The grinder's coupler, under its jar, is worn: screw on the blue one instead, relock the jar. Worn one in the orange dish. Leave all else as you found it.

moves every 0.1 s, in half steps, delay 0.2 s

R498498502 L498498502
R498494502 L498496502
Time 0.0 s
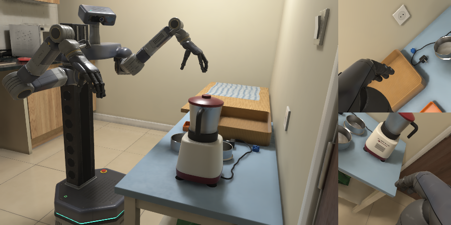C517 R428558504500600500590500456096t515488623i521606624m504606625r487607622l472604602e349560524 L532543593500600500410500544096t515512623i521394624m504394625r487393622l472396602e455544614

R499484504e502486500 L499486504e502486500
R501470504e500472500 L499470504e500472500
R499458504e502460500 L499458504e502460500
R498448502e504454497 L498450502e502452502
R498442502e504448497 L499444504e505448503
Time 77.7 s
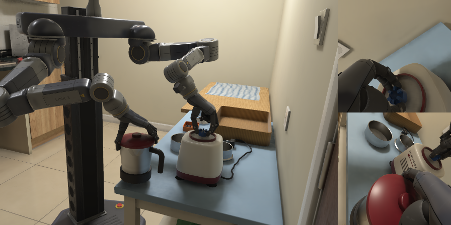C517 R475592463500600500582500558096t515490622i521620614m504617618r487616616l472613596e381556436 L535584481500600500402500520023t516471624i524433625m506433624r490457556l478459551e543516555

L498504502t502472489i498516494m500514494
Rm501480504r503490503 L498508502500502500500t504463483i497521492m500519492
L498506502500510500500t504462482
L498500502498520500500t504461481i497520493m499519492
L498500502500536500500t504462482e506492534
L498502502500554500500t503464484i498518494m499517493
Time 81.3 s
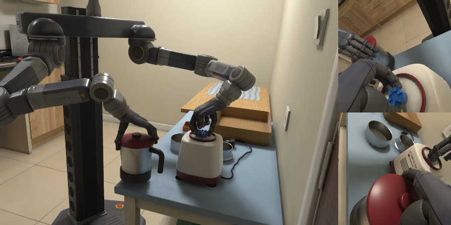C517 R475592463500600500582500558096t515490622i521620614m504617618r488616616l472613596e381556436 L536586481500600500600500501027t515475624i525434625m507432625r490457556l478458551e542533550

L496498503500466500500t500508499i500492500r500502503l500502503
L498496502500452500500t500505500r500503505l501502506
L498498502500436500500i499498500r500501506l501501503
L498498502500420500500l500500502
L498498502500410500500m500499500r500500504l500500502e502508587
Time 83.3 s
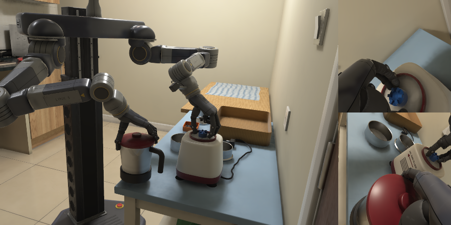C517 R475592463500600500582500558096t515490622i521620614m504617618r488616616l472613596e381556435 L536585481500600499404500528042t515482624i524425625m506424626r490460566l479461559e544525560

Re500500502 L497502505502390502500e467462400
L497498505502392500500e460442407
L496496503502394500500e456440420
L498496500500406500500e462454441
L500496500500424500500e468470457
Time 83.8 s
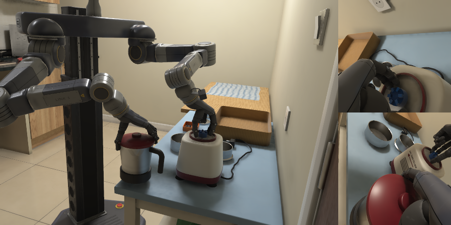C517 R475592463500600500582500558096t515490622i521620614m504617618r488616616l472613596e381557436 L535586481500600500426500433042t515482624i524425625m506424626r490460566l479461559e535516535

L498498502500456500500
L499498504500484500500e492496491
hold
hold
L498498500500506500500t500496500i500502500m500504500
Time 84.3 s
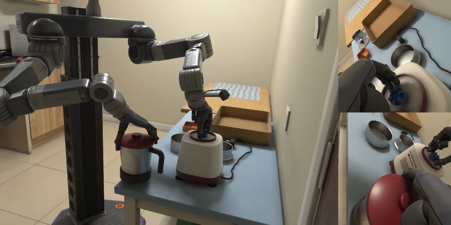C517 R475592463500600500582500558096t515490622i521620614m504617618r488616616l472613596e381557436 L535585481500600500456500410042t515482624i524425625m506424626r490460566l479461559e531512529

L500498500500508500500t500488500i500511500m500512500e495490497
L500498502498512500500t500492500i500508501m500508500e493478495
L498498502498516500500t501487497i499506499m500506498r500500499l500500499
L498500502500526500500t503470489i498513496m500514494r500500497l500500498
L498500502500538500500t505455477i497523491m499522489l501500497e501484508
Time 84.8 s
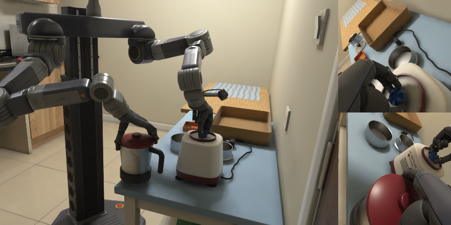C517 R475592463500600500582500558096t515490622i521620614m504617618r488616616l472613596e381557436 L535585481500600500448500415027t516474624i524432626m506432626r490460566l479461559e531508529

L501498504500556500500t503462482i498520493m499519491r500500497
L501496504500572500500t502468486i498517494m500516493r500500497l501499497
L499496504500586500500t503465484i498518494m501516493r500500497
L501496504498598500500t503464483m501517492r500500497l500500498
L501496504498602500500r500500497l500500498e524472573
